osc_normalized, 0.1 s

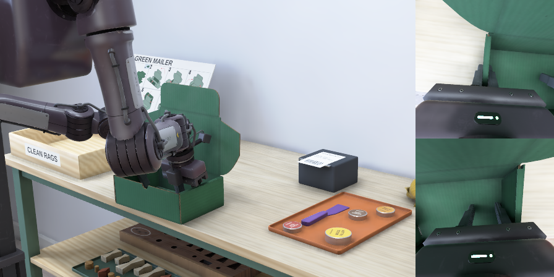R 417 -64 17, 23 1 -97, 6 -100 0, 46. L 415 120 33, 47 2 -88, 5 -100 0, 9. Base. Camera -669 -1228 631, 68 68 -27, 70 -71 -4

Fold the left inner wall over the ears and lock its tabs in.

[-0.002, 0.000, 0.001, 0.000, 0.000, 0.000, 0.15, -0.002, -0.001, -0.024, 0.000, 0.000, 0.000, 0.85, 0.000, 0.000, 0.001]
